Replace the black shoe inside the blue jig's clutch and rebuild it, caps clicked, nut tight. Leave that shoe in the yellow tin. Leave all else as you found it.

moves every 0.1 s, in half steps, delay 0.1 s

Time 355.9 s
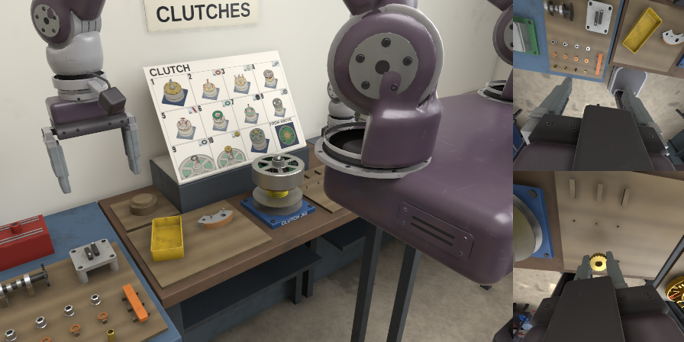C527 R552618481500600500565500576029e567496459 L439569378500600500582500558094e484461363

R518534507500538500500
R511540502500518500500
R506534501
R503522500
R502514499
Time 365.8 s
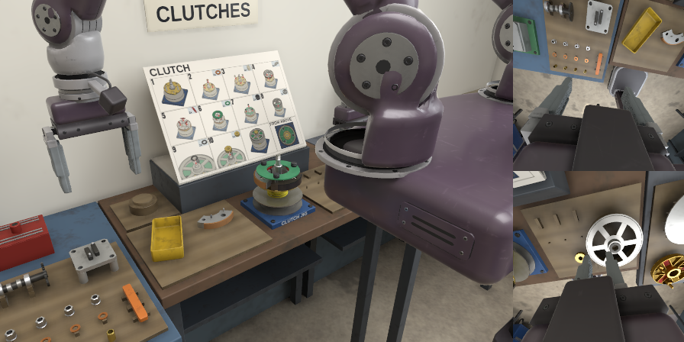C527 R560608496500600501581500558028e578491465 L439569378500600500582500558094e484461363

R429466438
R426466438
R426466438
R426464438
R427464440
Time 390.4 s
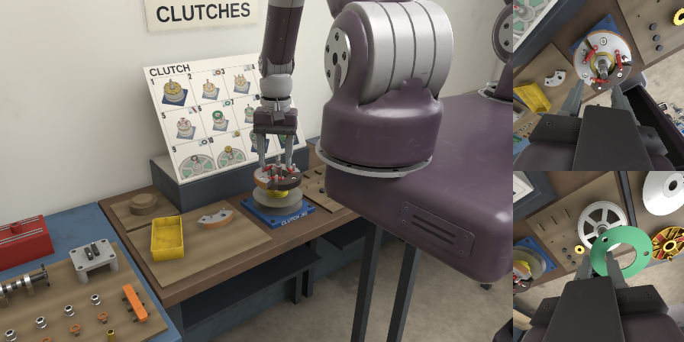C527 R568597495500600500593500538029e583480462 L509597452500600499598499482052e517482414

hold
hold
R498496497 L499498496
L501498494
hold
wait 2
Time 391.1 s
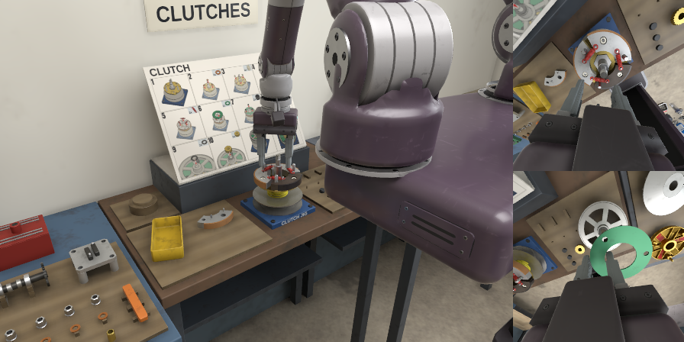C527 R568597495500600500593500538029e583480462 L509597451501600500598499482052e517482413

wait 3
L500506497
L502518499
R499498498 L503532498
L503540498501498502500
L502534499
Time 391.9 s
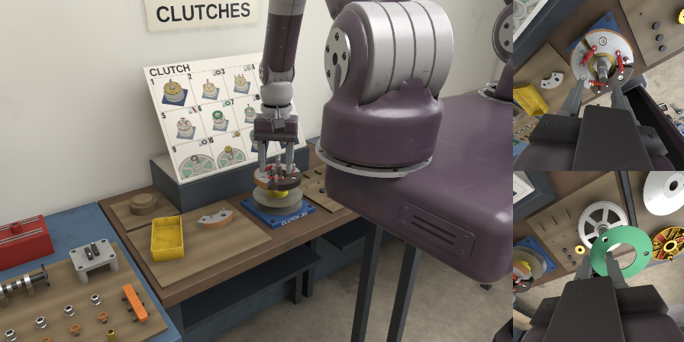C527 R568597495500600500593500538029e583480462 L510604451500600500599500483052e517487416

L500522497
L502510496
L500500497
hold
L499498498502500499460
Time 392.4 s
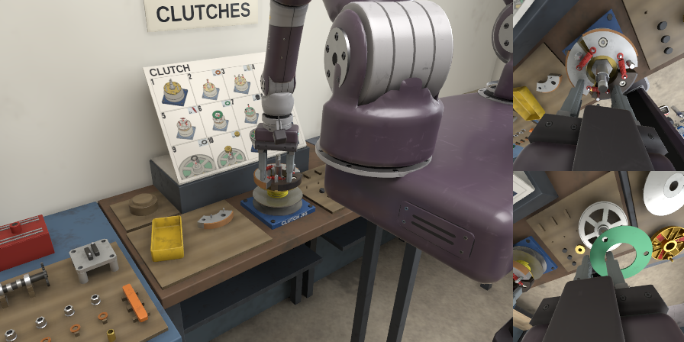C527 R568597495500600500593500538029e583480462 L510607451500600500599500483052e517490417

L500498497502500499460
L500498497500500500460
L500498497500500500490
L500498497500500500490
L499498498500500500490
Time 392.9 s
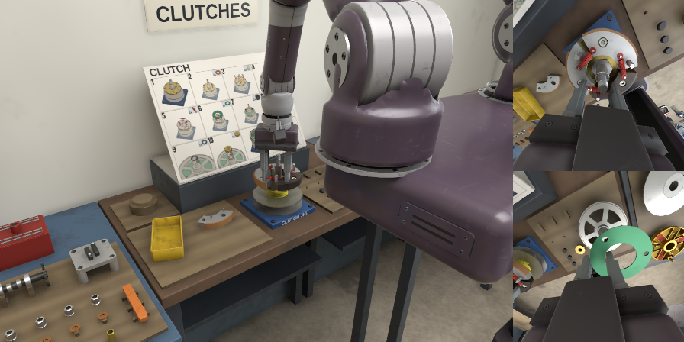C527 R568597495500600500593500538029e583480462 L510607451500600500599500483042e517489416

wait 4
L500498497
hold
hold
L500486497
L500470497
L500454497
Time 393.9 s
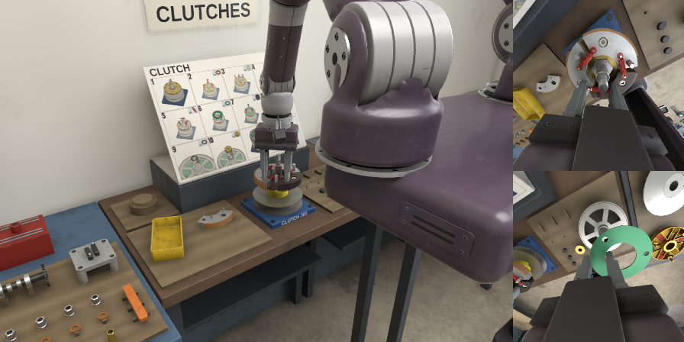C527 R568597495500600500593500538029e583480462 L510606451500600500599500483042e517489416

L500444497
L500444497
L498452497
L490472487
L482494476
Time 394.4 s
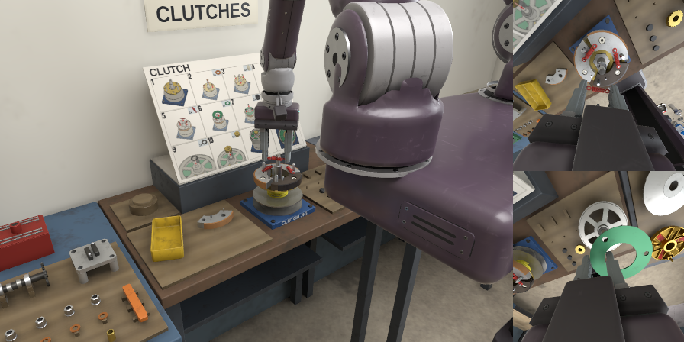C527 R568597495500600500593500538029e583480462 L510593451500600500599500483042e518479412

L470516457
L460536443
L454554439
L457568440
L462582446
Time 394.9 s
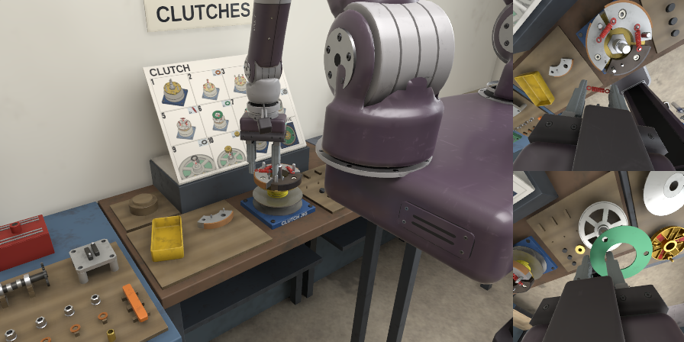C527 R568597495500600500593500538029e583480462 L501599440501600500599499483042e511480409

L467588452
R500498497 L472578463
L480570470
L488560481
L496550491
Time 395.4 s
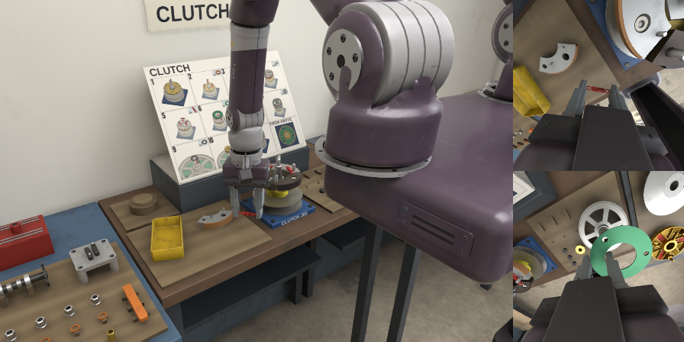C527 R568597495500600500593500538029e583480462 L493621430501600500599499483042e501497411

L499536496
L500524497
L502516499
L502510499
hold
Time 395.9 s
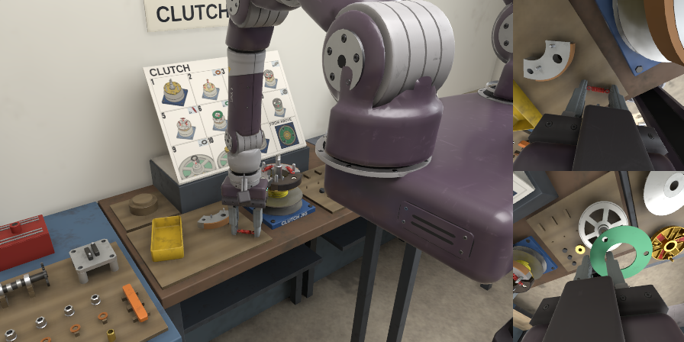C527 R568597495500600500593500538029e583480462 L492630429500600500599500483042e500505412

hold
hold
L499500498500500500510
L499498498
hold
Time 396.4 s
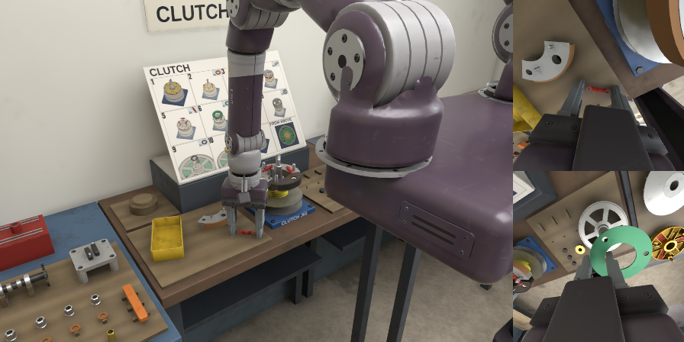C527 R568597495500600500593500538029e583480462 L492631429500600500599500483052e499506413

L502494499
L503484498
L502472499
L503456500500492500500
L505440504500482500500
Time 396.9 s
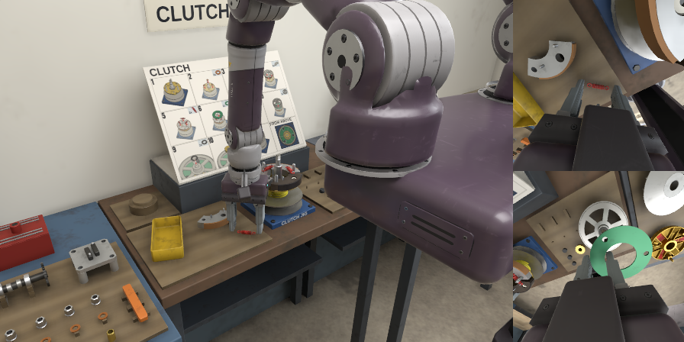C527 R568597495500600500593500538029e583480462 L492627429500600500599500484052e500503412

L510432513500460500500
L516426518500438500500
L520420523499422498500
L523418528499414498500
L529422538500410500500
